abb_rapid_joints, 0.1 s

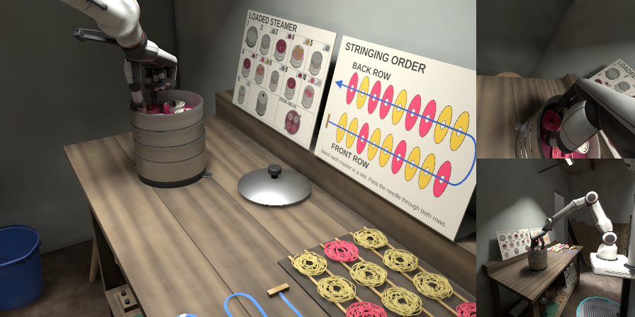R joints -3 18 105 29 34 -67, 674 120 194, 0 0 -100, 84 54 0, 30, tips 21 31 176, 21 102 178, 9 64 89, -15 61 79, -31 60 72. Torso joints 527. Base. Camera 97 -898 613, 59 67 -45, 75 -66 -1
MoveAbsJ [-3.2,17.7,104.7,28.7,34.1,-66.7], vmax, fine, tool0;
g_MoveTo 30.5;
Set_thumb [21.1,31.2,176.2];
Set_index [21.1,101.6,177.7];
Set_middle [9.3,64.3,88.8];
Set_ring [-14.7,61.1,79.4];
Set_little [-31.3,59.8,72.4];
Set_torso [526.9];
Set_base [0.0,0.0,0.0];

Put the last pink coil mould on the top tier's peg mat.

MoveAbsJ [-3.3,17.8,104.9,29.2,33.9,-66.9], vmax, fine, tool0;
g_MoveTo 16.6;
Set_thumb [20.1,31.2,176.2];
Set_index [21.1,100.6,177.7];
Set_middle [9.3,64.3,88.7];
Set_ring [-15.0,61.6,79.0];
Set_little [-30.6,59.7,72.4];
Set_base [0.1,0.2,0.0];
